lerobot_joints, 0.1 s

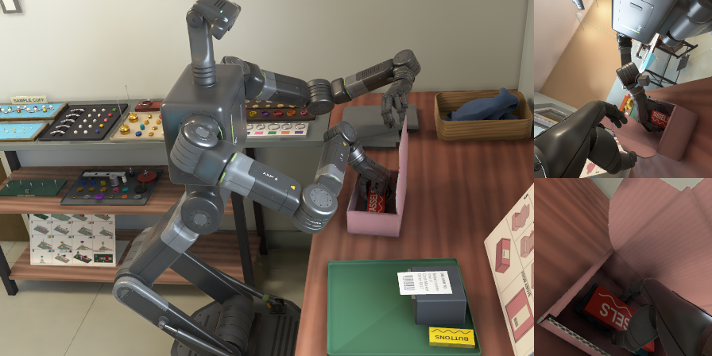R joints 63 7 -78 97 23 -104 79, 464 29 33, -2 -14 -99, 99 -11 0, 46, tips 15 15 124, 24 75 126, 6 77 125, -10 43 56, -22 41 51. L joints 58 30 -20 66 111 -104 -97, 524 187 193, 18 -60 -78, 51 73 -45, 50, tips 15 -14 124, 24 -80 126, 7 -80 125, -10 -40 66, -21 -39 60. Torso joints 270. Base. Camera 488 -1522 1083, -18 83 -52, 98 15 -10
{"right_j1.pos": 63.1, "right_j2.pos": 7.3, "right_j3.pos": -78.4, "right_j4.pos": 97.0, "right_j5.pos": 22.5, "right_j6.pos": -104.2, "right_j7.pos": 79.1, "right_grip.pos": 48, "right_thumb_x.pos": 14.9, "right_thumb_y.pos": 15.2, "right_thumb_z.pos": 124.4, "right_index_x.pos": 23.8, "right_index_y.pos": 75.1, "right_index_z.pos": 125.8, "right_middle_x.pos": 6.5, "right_middle_y.pos": 76.9, "right_middle_z.pos": 124.8, "right_ring_x.pos": -10.1, "right_ring_y.pos": 43.3, "right_ring_z.pos": 55.7, "right_little_x.pos": -21.8, "right_little_y.pos": 41.5, "right_little_z.pos": 51.0, "left_j1.pos": 57.9, "left_j2.pos": 30.4, "left_j3.pos": -20.0, "left_j4.pos": 66.2, "left_j5.pos": 110.6, "left_j6.pos": -103.6, "left_j7.pos": -97.3, "left_grip.pos": 52, "left_thumb_x.pos": 15.0, "left_thumb_y.pos": -14.3, "left_thumb_z.pos": 124.3, "left_index_x.pos": 23.7, "left_index_y.pos": -79.8, "left_index_z.pos": 125.7, "left_middle_x.pos": 6.6, "left_middle_y.pos": -79.6, "left_middle_z.pos": 125.4, "left_ring_x.pos": -9.7, "left_ring_y.pos": -40.4, "left_ring_z.pos": 66.1, "left_little_x.pos": -21.4, "left_little_y.pos": -38.7, "left_little_z.pos": 59.9, "t1.pos": 270.4, "forward.pos": 0.0, "left.pos": 0.0, "turn_left.pos": 0.0}

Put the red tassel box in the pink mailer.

{"right_j1.pos": 63.2, "right_j2.pos": 7.3, "right_j3.pos": -78.3, "right_j4.pos": 97.0, "right_j5.pos": 22.6, "right_j6.pos": -104.2, "right_j7.pos": 79.1, "right_grip.pos": 51, "right_thumb_x.pos": 14.8, "right_thumb_y.pos": 13.2, "right_thumb_z.pos": 124.6, "right_index_x.pos": 23.9, "right_index_y.pos": 77.5, "right_index_z.pos": 125.9, "right_middle_x.pos": 6.5, "right_middle_y.pos": 79.3, "right_middle_z.pos": 125.0, "right_ring_x.pos": -10.3, "right_ring_y.pos": 43.6, "right_ring_z.pos": 55.4, "right_little_x.pos": -21.1, "right_little_y.pos": 40.6, "right_little_z.pos": 51.8, "left_j1.pos": 57.9, "left_j2.pos": 30.4, "left_j3.pos": -20.0, "left_j4.pos": 66.2, "left_j5.pos": 110.6, "left_j6.pos": -103.6, "left_j7.pos": -97.3, "left_grip.pos": 53, "left_thumb_x.pos": 15.3, "left_thumb_y.pos": -14.9, "left_thumb_z.pos": 124.5, "left_index_x.pos": 23.9, "left_index_y.pos": -79.9, "left_index_z.pos": 125.7, "left_middle_x.pos": 6.6, "left_middle_y.pos": -79.7, "left_middle_z.pos": 125.4, "left_ring_x.pos": -9.7, "left_ring_y.pos": -40.3, "left_ring_z.pos": 66.0, "left_little_x.pos": -21.2, "left_little_y.pos": -38.7, "left_little_z.pos": 60.0, "t1.pos": 270.4, "forward.pos": -0.2, "left.pos": -0.1, "turn_left.pos": 0.0}
